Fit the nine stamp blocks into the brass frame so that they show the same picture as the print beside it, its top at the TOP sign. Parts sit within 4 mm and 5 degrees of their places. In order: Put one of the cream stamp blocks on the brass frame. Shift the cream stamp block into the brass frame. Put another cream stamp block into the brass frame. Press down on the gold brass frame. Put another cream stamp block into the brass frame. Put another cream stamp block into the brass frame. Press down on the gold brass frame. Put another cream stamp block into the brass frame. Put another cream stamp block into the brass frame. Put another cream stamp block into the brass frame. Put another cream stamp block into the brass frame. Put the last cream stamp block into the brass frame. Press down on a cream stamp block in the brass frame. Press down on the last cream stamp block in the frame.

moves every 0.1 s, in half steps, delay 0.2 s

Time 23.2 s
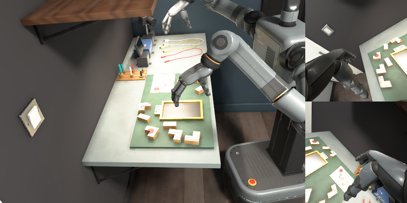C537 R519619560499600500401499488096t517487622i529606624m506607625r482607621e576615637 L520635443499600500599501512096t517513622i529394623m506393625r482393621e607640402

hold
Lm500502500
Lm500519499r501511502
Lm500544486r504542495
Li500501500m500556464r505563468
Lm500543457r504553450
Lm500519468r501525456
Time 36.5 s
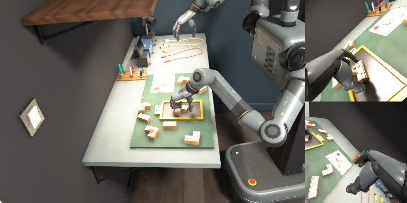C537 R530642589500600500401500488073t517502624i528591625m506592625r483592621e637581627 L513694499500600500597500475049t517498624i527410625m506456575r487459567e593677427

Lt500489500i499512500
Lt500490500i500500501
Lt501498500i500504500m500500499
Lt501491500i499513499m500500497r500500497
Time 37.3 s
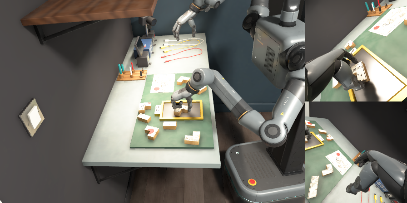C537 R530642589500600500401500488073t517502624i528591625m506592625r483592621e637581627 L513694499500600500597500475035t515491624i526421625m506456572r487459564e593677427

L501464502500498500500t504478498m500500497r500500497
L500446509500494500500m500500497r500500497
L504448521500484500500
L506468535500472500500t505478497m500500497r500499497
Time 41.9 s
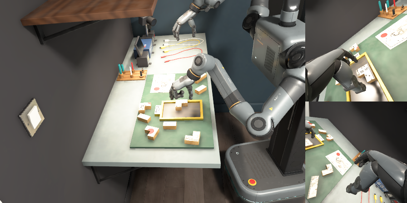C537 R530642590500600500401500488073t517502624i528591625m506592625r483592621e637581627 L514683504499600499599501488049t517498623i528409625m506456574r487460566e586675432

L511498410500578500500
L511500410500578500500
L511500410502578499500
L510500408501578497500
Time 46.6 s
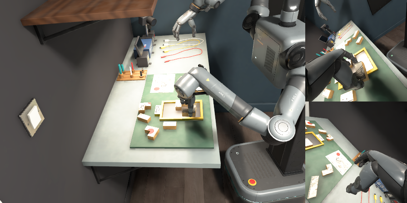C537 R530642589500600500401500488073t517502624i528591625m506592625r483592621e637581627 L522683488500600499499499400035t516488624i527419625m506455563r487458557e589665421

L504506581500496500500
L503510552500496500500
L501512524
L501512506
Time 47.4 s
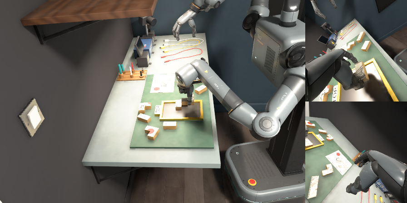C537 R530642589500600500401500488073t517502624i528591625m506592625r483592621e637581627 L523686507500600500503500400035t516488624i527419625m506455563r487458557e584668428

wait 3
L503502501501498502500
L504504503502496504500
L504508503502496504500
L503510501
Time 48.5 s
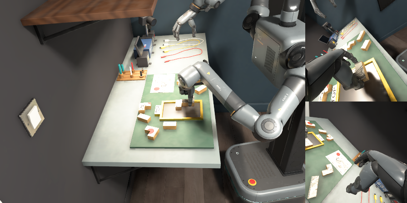C537 R530642589500600500401500488073t517502624i528591625m506592625r483592621e637581627 L523688507498600501506501400035t516488624i527419625m506455563r487458557e586670427

L498510501
L497510504
L497508504
L496508502
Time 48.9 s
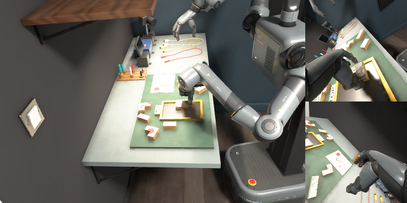C537 R530642589500600500401500488073t517502624i528591625m506592625r483592621e637581627 L523690507498600501506501400035t516488624i527419625m506455563r487458557e586671428

L498508501
L500510500
L501510502
L501508502
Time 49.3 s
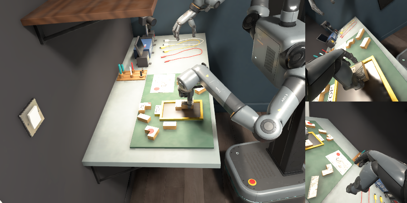C537 R530642589500600500401500488073t517502624i528591625m506592625r483592621e637581627 L522692508498600501505501400035t516488624i527419625m506455563r487458557e586671428

L501508502
L501506502
L500504500
hold
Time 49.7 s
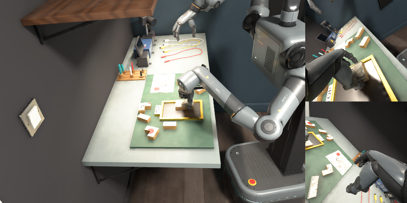C537 R530642589500600500401500488073t517502624i528591625m506592625r483592621e637581627 L522694508498600501506501400035t516488624i527419625m506455563r487458557e587672428

hold
L500502500500500500500t502488499i499512499
L500500500t500499500i500501500
L500500500500498500500t500501500i500499500
Lt500501500i500498500
Lt500502500i500498500
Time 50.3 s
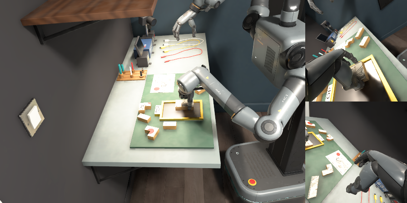C537 R530642589500600500401500488073t517502624i528591625m506592625r483592621e637581627 L522694508498600501506502400037t516490624i527418625m506455563r487458557e587672428

L500498500t500502500i500498500
Lt501507500i501492500m500501504r500501503
L500494500m500501507r500501505
L500486500m500502507r500501505
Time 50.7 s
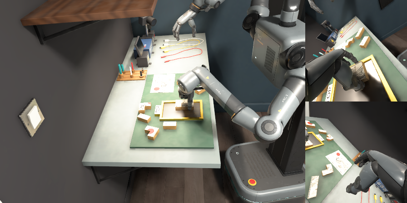C537 R530642589500600500401500488073t517502624i528591625m506592625r483592621e637581627 L522694508498600501506501400041t516493624i527414625m506455564r487458558e587672428

L498474501500498500500i500499500m500500506r500501506
L489458501500492500500m500500505
L477446503500480500500r500500503
L454460507500460500500r500500502
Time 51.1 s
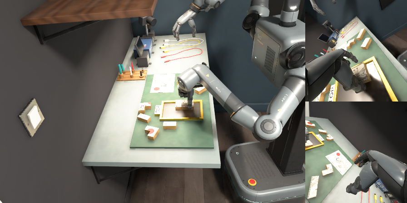C537 R530642589500600500401500488073t517502624i528591625m506592625r483592621e637581627 L521688508498600501509501400048t517498624i528409625m506457573r487460565e585670428

L434482511499442498500
L420496511499432498500
L415500513500428500500
L415502513500426500500
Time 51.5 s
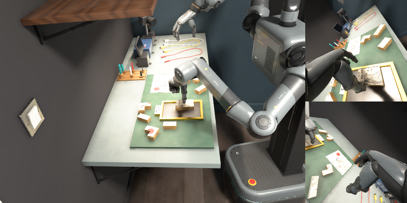C537 R530642589500600500401500488073t517502624i528591625m506592625r483592621e637581627 L508683510499600500547501412048t517498624i528410625m506457574r487460567e580668432

L417500512500426500500
L417502512500428500500
L415502513498428501500
L415502513498426501500
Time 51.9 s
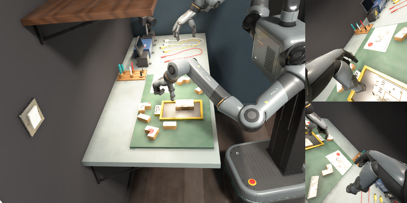C537 R530642589500600500401500488073t517502624i528591625m506592625r483592621e637581627 L492682512500600500582500443048t517498624i528410625m506457574r487460567e575667439

L419504513499428503500
L432514511499440503500
L448524508501454502500
L470528504501472502500
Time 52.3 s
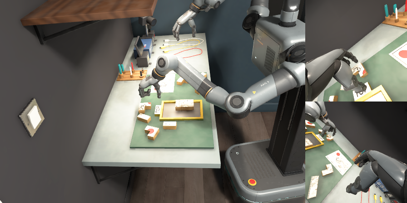C537 R530642589500600500401500488073t517502624i528591625m506592625r483592621e637581627 L473683516500600501600500498048t517498624i528410625m506457574r487460567e565661458

L489526501498488501500
L497518499
L500508500
hold
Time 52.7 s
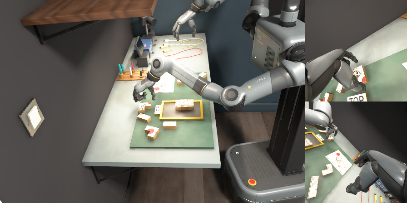C537 R530642589500600500401500488073t517502624i528591625m506592625r483592621e637581627 L469688516500600500599500511048t517498624i528410625m506457574r487460567e564661464

hold
hold
L502508499500502500500
L503516501
L503522501500502500500
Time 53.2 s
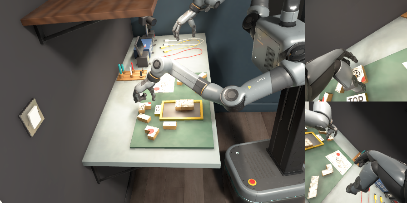C537 R530642589500600500401500488073t517502624i528591625m506592625r483592621e637581627 L469689516500600500599500510048t517498624i528410625m506457574r487460567e564661463

L501524502
L500520500
L500514500
L500508500
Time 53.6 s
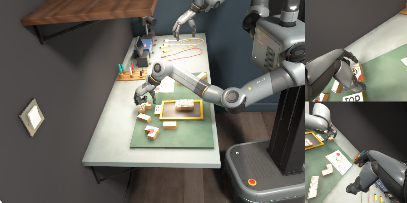C537 R530642589500600500401500488073t517502624i528591625m506592625r483592621e637581627 L469694516500600500600500509048t517498624i528410625m506457574r487460567e565663463

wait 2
Lt500498500i500502500
Lt500492500i499508500
Lt500489500i499511500
Lt500489500i499511500
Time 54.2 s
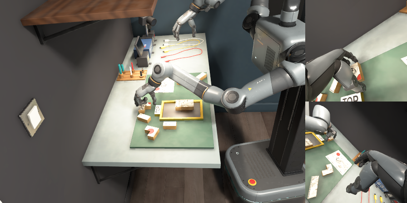C537 R530642589500600500401500488073t517502624i528591625m506592625r483592621e637581627 L469695516500600500600500509047t517497624i527411625m506457574r487460567e566664464

Lt500499500i500502500
Lt500492499i499508499m500500498r500500498
Lt501484499i499516498m500500497r500500497
Lt502480498i499519497
L500498500t502478497i498522496m500500497r500500497
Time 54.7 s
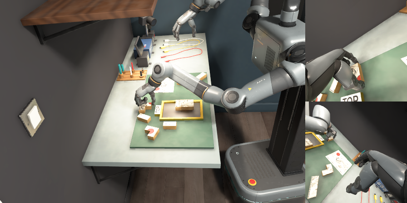C537 R530642589500600500401500488073t517502624i528591625m506592625r483592621e637581627 L469695516500600500600500509035t516490623i527419625m506457573r487460566e566664464

L500488500t503478497m500500497r500500497
L502474499m500500497
L504450498500496500500m500500497r500500497
L509434496500488500500
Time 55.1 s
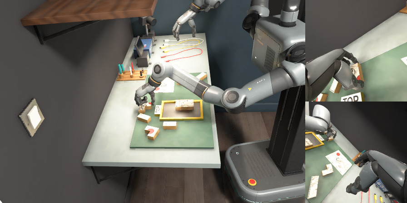C537 R530642589500600500401500488073t517502624i528591625m506592625r483592621e637581627 L469694516500600500600500509034t515488623i527419625m506456570r487460562e565663463

L522448491500468500500m500500497r500500497
L537472484500450500500e500500504
L547490481500438500500e503508510
L549498478499430498500t504479497i498522496m500499498r500499499e501504511
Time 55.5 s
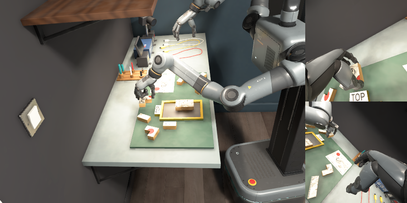C537 R530642589500600500401500488073t517502624i528591625m506592625r483592621e637581627 L473683515499600501597500526034t515488624i527419625m506456566r487460559e564661464

L552502479499428498500e499502516
L550500480499432498500e502504521
L543500488500444500500t505478497m500499499r500499499e489474496
L533500490500456500500e471418459
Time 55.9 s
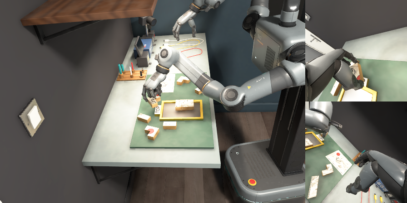C537 R530642589500600500401500488073t517502624i528591625m506592625r483592621e637581627 L483682510499600501571500570034t515488624i527419625m506456564r487459558e565662467

L529502486499462498500e470396453
L531502482498458496500e479396470
L540500482501444497500e483392488
L546500480501436497500e488398499
